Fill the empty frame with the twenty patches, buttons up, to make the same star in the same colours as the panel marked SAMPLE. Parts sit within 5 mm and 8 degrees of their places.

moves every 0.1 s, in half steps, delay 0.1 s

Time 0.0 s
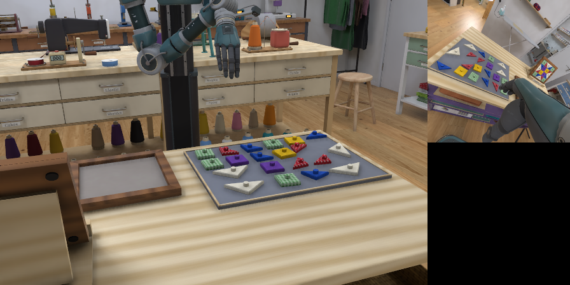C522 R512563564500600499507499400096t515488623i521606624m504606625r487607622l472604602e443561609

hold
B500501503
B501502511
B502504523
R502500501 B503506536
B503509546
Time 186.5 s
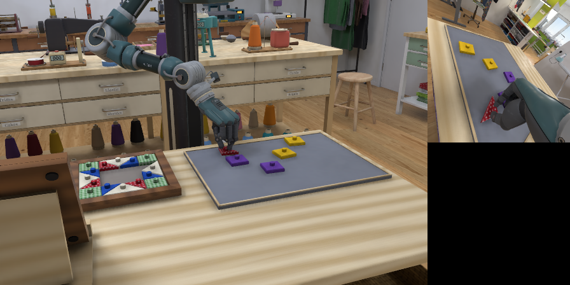C522 R503608513500600500583500445004t515529624i517553626m506544574r490540566l478539560e414540567

Rt501515496m500500497l501500497
Ri502488495m500500497r500500497
R499502502t501510498i502491497m500500497r500500497l501500497
R499504502t501506499i501495499m500500497
R502506501i501494498m500500497r500501498l500501498
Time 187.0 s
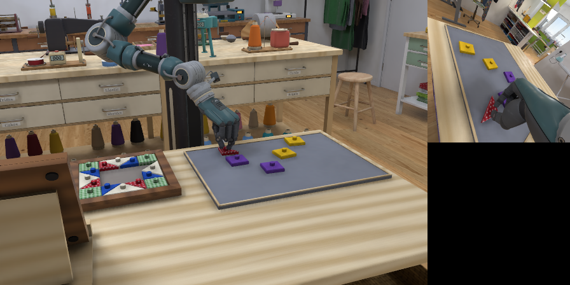C522 R502608513500600500583500445002t515531624i517553625m506544569r490540561l479539556e414540567

R502506501
Rt501508498i501492497
R499504502t501510497i501491497r500501499
R499498502t501511497m500501499l500501499
R501492503t501512497i502489496m500501498r500501498
R501484503t501513496i502486495l500501498
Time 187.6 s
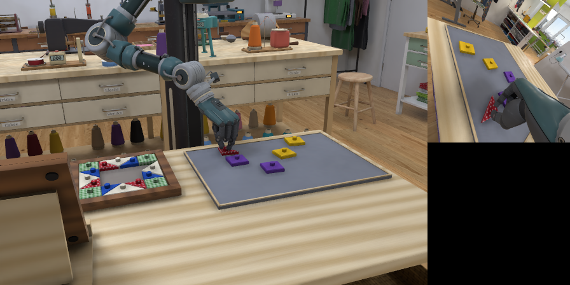C522 R502608513500600500583500445002t515531624i516554625m506544566r490541559l479541554e414540567

R500474500500502500500t501508498i502491497
R489470486500512500500t501507499i501493498m500499501r500500501l500499500
R472470468500526500500
R451476448500546500500t500505499i500496499m500500502r500500502l501499502
R436480437500558500500t500499501i500502501m500500509r500498508l501498507
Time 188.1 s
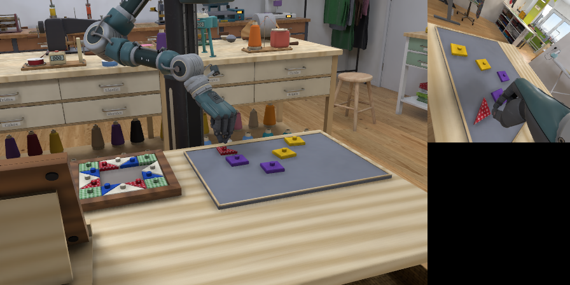C522 R499602509500600500578500437000t516536624i517548624m506544566r490542558l478541553e413539568

R455490458500540500500t500503501
R485496485499516502500r500499505
Rt500506500
R502500501t500504499
Rt501508498i501493498m500500499r500500499l500501499
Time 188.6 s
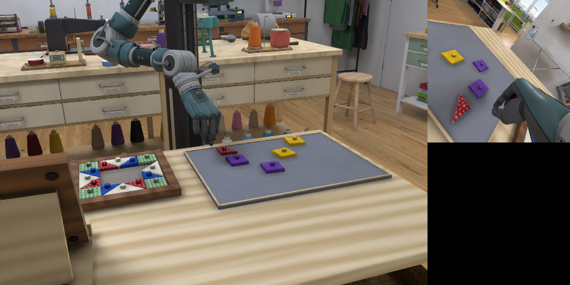C522 R490599500500600500557500418000t515538625i517551626m506544574r490540566l479539559e415543574

Rt501506498i501494498m500500497r500500498l501500498
R510500513500492500500t500503499i500497499l500500498
R521504527500480500500t500496499i499505500m500499500r500500499l501500500
R532508542500468500500t500491500i498514501m500500502r500500501l500500501
R541512555500458500500t500490500i498512500r500500502
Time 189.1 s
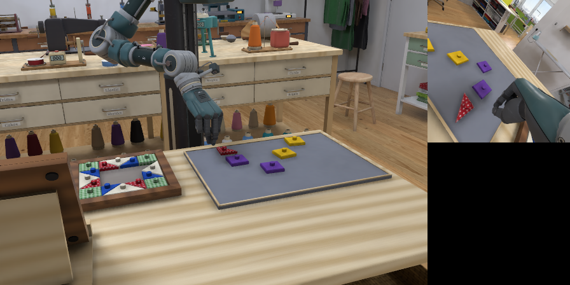C522 R492600503500600500563500422000t515539624i517552626m506544572r490540564l479539558e414542573

R538514552500460500500l500500501
R529514539500470500500
R518512523500482500500
R510510513i500501500
R503506503
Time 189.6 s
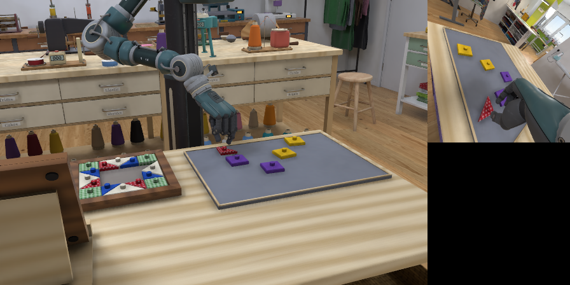C522 R501603514500600500583500444009t515529624i515563626m507544574r490540566l479539559e411538567

R501504503
hold
R502502501
hold
R501500503500498500500
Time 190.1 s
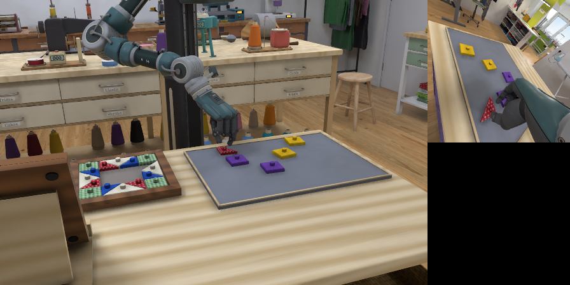C522 R501605514500600500583500444010t515529624i515564626m507544574r490540566l479539559e412539567

hold
R499500502500500500500
hold
hold
R502500501
R502504501
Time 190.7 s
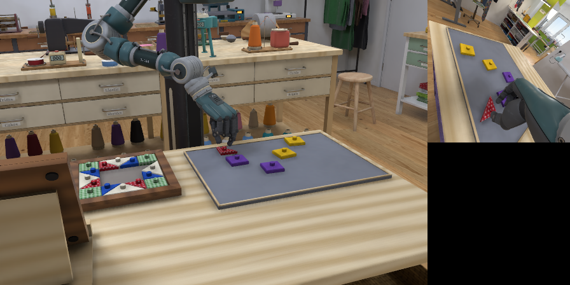C522 R501605514500600500583500445010t515529624i515564626m507544574r490540566l479539559e411538567

R502510501
R502512501
R502510501
R500508500
R499506502
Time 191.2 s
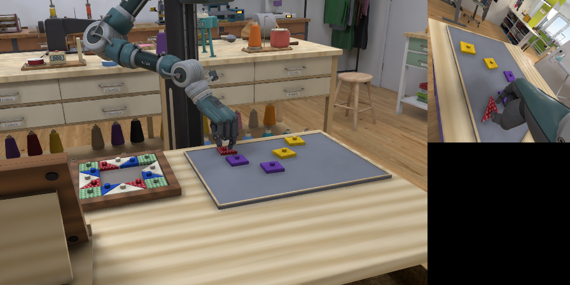C522 R501607514500600500583500445010t515529624i515564626m507544574r490540566l479539559e412539567

R499504502
hold
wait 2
R501500503t500505500i500495500
R501502503
R502504501t500505500i501494500
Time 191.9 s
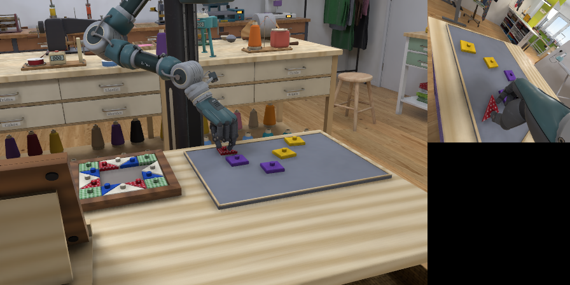C522 R501608514500600500583500445009t515530624i515563626m507544574r490540566l479539559e412539567

R502506501t500505500i501494500
Rt500500499i501494500
Rt500504499i500496499
Rt501509497i502491496m500500498r500501498l500501499
Rt501516495i502488494m500500497r500500497l500500497
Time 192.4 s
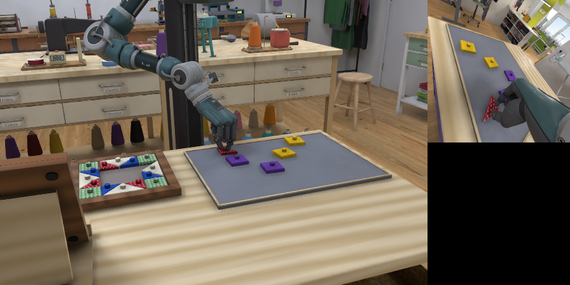C522 R501608514500600500583500445003t515532624i516557626m507544574r490540566l479539559e413539567

R498500504i502487495m500500497
R501492503m500500497r500500497l501500497
R501482503t502514496m500500497r500500497
R500474500498502499500m500500497r500500497l501501498
R489470486500512500500m500500497r500500497l500500498
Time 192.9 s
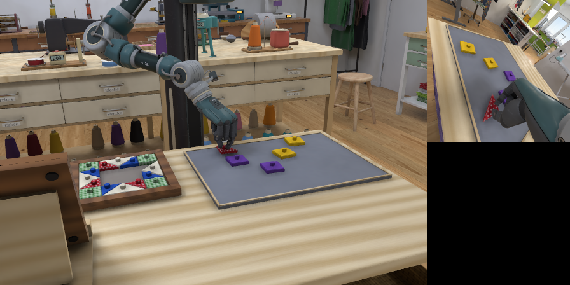C522 R501607514500600500583500445001t515534624i516557626m507544569r490540562l479539555e412539567

R476470470500528500500
R455472448500548500500i503486494m500500497r500501497l500500498
R436478433500564500500
R423486431500572500500m500500497
R415494439500574500500i501486495r499501499l500501499
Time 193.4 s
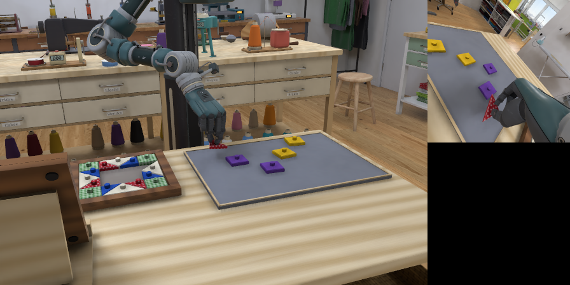C522 R492600503500600500561500421001t515534624i517557625m507544565r491541558l479540552e414542575

R411498450500574500500
R407500459500576500500
R402502470500576500500m500501499r500501499l500501499
R400504480500574500500
R406506490499566502500
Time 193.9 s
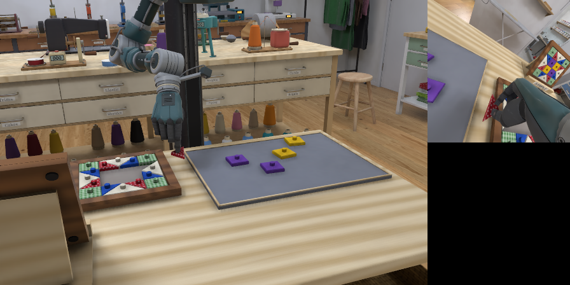C522 R467599490501600500497500400001t515535624i516557625m507545563r490542557l478541551e427552587

R418510497501558503500e522510505
R436510501502544501500e496498494
R455508502500530500500e493498495
R475508502499518502500e501502498
R490506502499508502500
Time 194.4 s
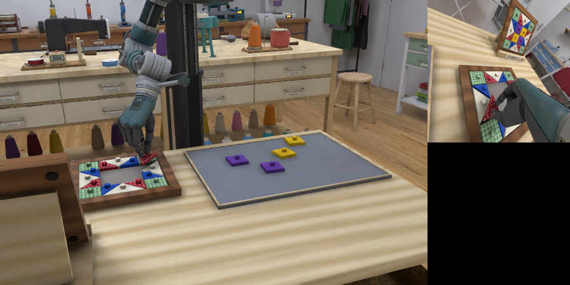C522 R448601489501600500452500412002t515535624i516557625m507545563r490542556l478542551e431554589

R499504502
hold
hold
R502500501
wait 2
R499504502
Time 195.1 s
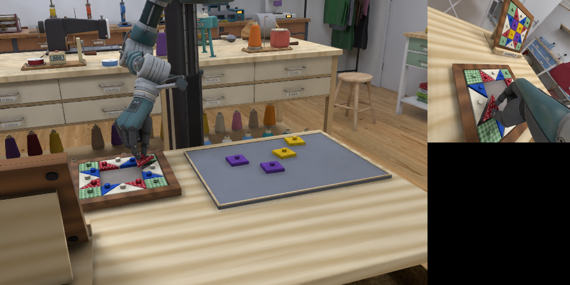C522 R446602489500600500449500414002t515535624i516557625m507545563r490542556l478542551e432555589

R497508503
R497512503
R499512502
R505512504
R510510507
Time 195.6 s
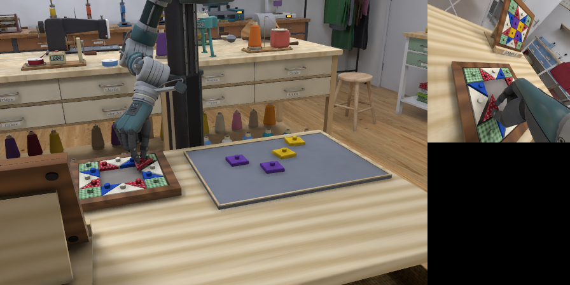C522 R446605490500600500449500414002t515535624i516557625m507545563r490542556l478542551e432555590

R514506508e498498499
R512502507e491496496
R507504505e493496497
R503508503e499500497
Re500500496
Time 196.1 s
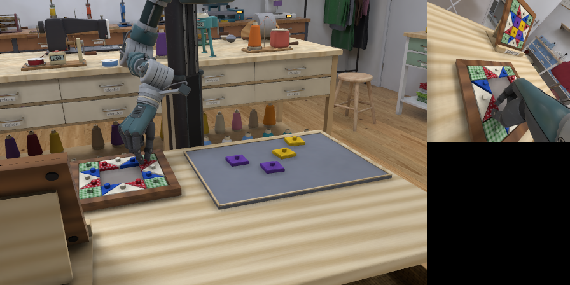C522 R448607491500600500449500414002t515535624i516557625m507545563r490542556l478542551e431554590

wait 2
Rt502511497i502490496r500501500
Rt501504499i501496499
R502498501t500499500i500501500r500499500
Rt500499500i500501500r500499500
Rt500498500i500502500
R501496503t500498500i499502500
R501492503t500496500i499503500
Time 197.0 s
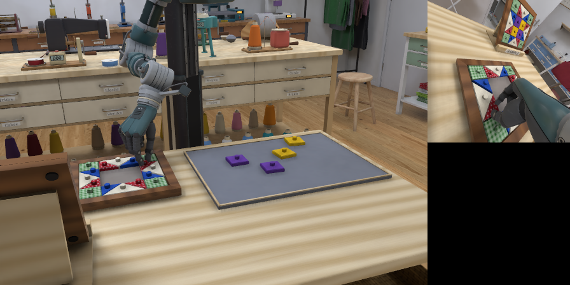C522 R448607491500600500449500414005t515532624i516559626m507545563r490542556l478542551e431554590

R501488503t500498500i499504500m500500502r500500502l500499501
R502482501m500498504r500500504l500499503
R505478502t500501500m500498508r500499503l501497504
R524480506500494500500m500499504r500499506l501499505
R552484512500484500500
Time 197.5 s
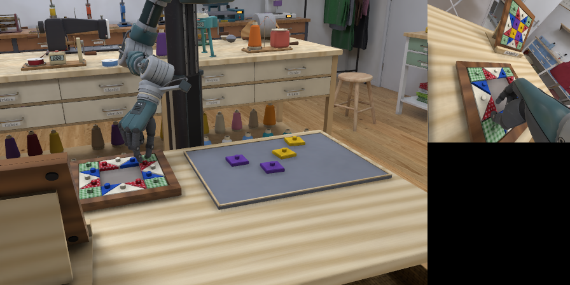C522 R448604491500600500449500414009t515530624i515564626m507543567r490541559l478540553e431554590

R589488517500474500500m499500502r500500504l500500503
R619490523500466500500
R633494525500460500500r500500502l500500502e516508483
R637498527500458500500m500500502e519508478
R637500527500458500500m500500502e527512473
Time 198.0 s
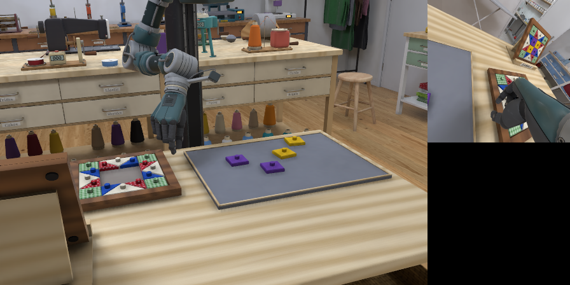C522 R473601496500600500472500404008t515530624i515564626m506543571r490541565l479539558e434556589

R637500527500458500500m500500502l500500501e535514470
R637500527500458500500m500500502e539514465
R637500527500460500500m500501502e545512463
R635502526500460500500
R631504525500460500500
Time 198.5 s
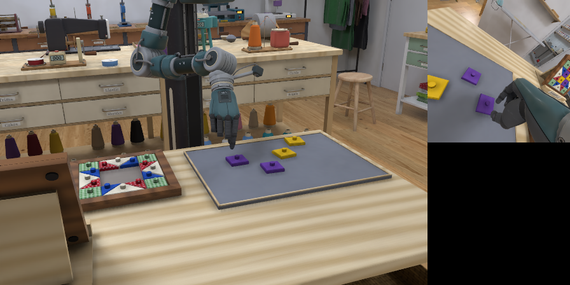C522 R510601503500600500510500401008t515530624i515564626m506543574r490541566l478539560e444559581

R619506523501464498500
R602508521501468498500
R578508517501476498500
R553508512500484500500
R527508508498490499500
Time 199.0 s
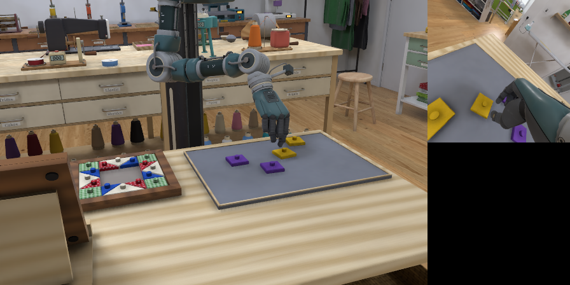C522 R539602508500600500540500408008t515530624i515564626m506544574r490541566l478539560e458561573

R512506503
R503504503
R501502503
hold
hold
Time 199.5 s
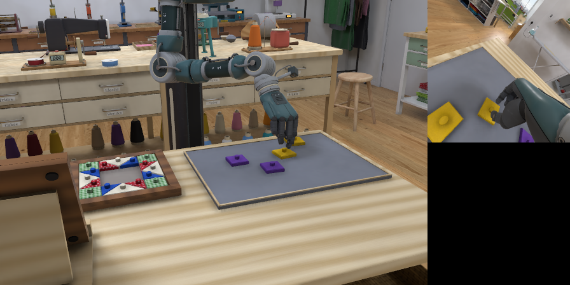C522 R543604509500600499544500410008t515530624i515564626m506544574r490541566l478539560e460561572

hold
hold
hold
R498500504
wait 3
R501504503e494498489
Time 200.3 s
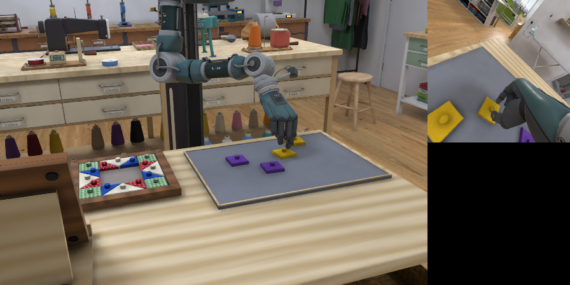C522 R543604509500600500544500410008t515530624i515564626m506544574r490541566l478539560e460562572

R501512503e492496483
R499516502e494498489
R501516503
R501512503
R501508503
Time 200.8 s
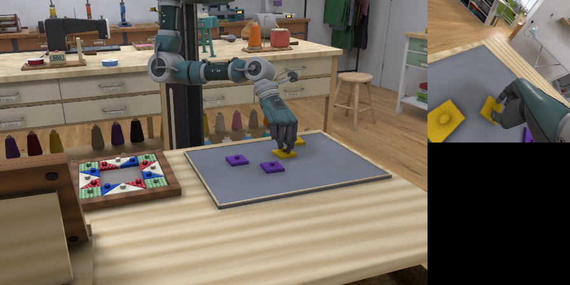C522 R543608509500600500544500410008t515530624i515564626m506544574r490541566l478539560e459561570

R499506502
hold
hold
Rt501505500i501494500
R498504504
Rt500506500i501493500
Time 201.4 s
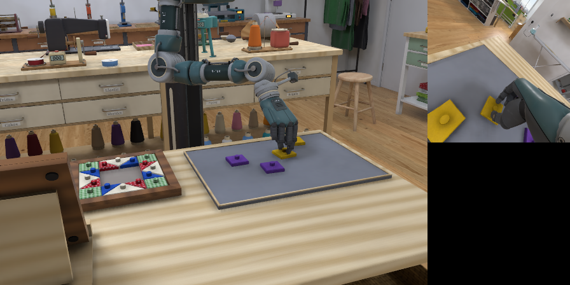C522 R543608509500600500544499410008t515530625i515563626m506544574r490541566l478539560e459561570

R499506502500500500500t500507500i500493500
Rt500507499i500498499
R499506502t501507498i501494498m500500499
Rt502513495i502489495m500500497r500500497l501500498
Rt502517494i503484494
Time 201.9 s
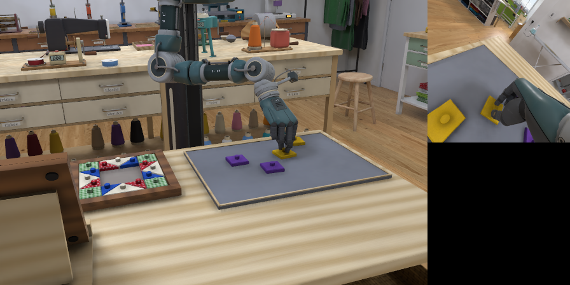C522 R543608509500600500544500410003t515533625i516558626m506544574r490541566l478539560e459561570

R499502502m500500497l501500497
R499496502m500500497r500500497l501500497
R499488502m500500497
R500476504m500500497r499500497l500500498
R491470496m500500497r499500497l500500498
